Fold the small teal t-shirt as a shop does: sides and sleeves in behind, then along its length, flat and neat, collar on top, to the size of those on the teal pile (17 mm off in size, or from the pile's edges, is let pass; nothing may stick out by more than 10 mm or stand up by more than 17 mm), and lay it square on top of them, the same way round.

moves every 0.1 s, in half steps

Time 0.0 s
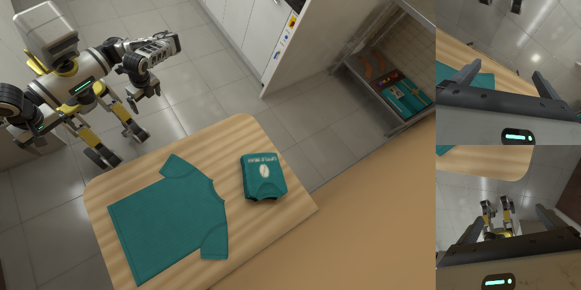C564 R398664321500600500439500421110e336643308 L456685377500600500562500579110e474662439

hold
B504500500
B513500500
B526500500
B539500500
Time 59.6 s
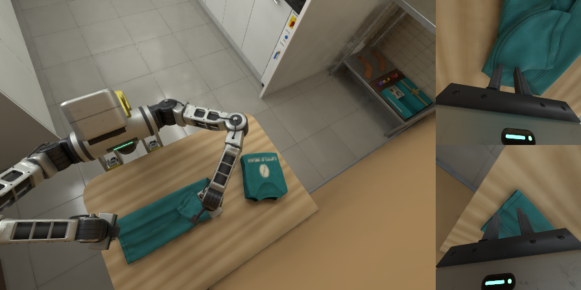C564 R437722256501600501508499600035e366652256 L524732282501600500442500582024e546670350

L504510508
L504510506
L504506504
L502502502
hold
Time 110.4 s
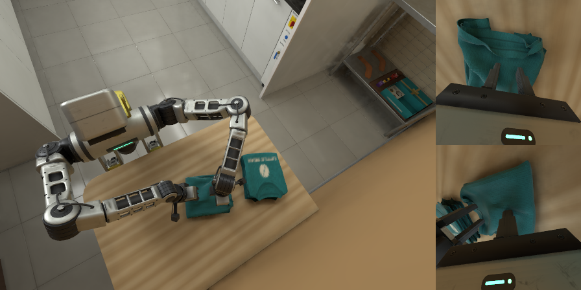C564 R513730291550587507414550489000e421661261 L535729294500600500513500401035e547664364

hold
L500500500500500500500
R500502500
R500506500e504494506
R500510500e504496506
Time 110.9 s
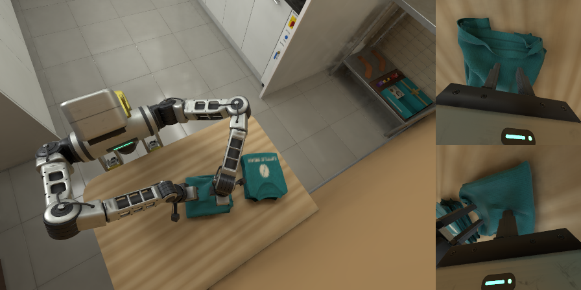C564 R513731291550587507414550489000e422661262 L535729294500600500513500401035e547664364

R500510500e504502502
R500510498e504504500
R500510500498500500500e504504500
R500512500e504504500
R500512500
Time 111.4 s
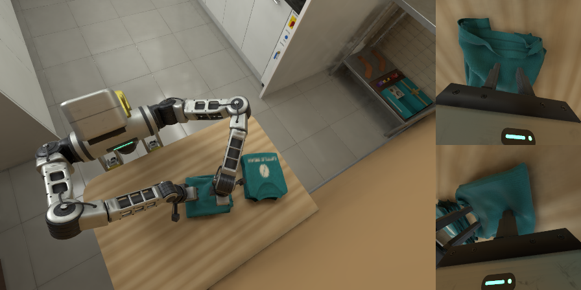C564 R513734291550587506414550488000e422661262 L535729294500600500513500401035e547664364

R500512500
R498514500
R500500500
hold
hold
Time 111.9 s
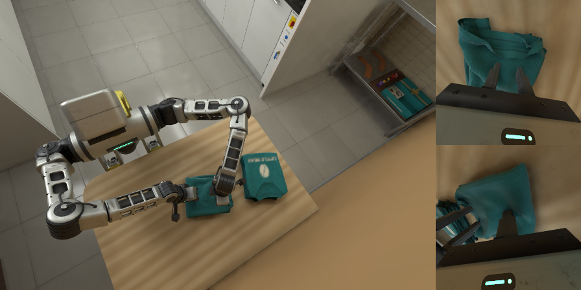C564 R513734291550587506414550488000e422661262 L535729294500600500513500401035e547664364

hold
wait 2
L502506500
L502512500
R500502500 L502516500
L504514500
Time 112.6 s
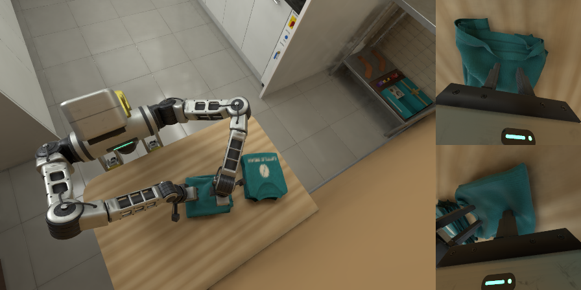C564 R513734291550587506414550488000e422661262 L535731294500600500513500401035e547665364

L504514500
L504514500
L508508502
L514502502
L516500502
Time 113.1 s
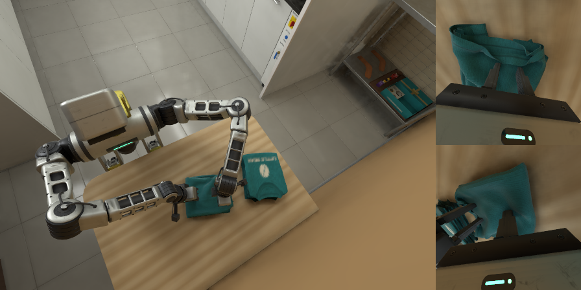C564 R513734291550587506414550488000e422661262 L537733294500600500513500401035e548666364

L516502504
L518502503e506516508
L518500501e506516506
L516500502e504510506
L516500502
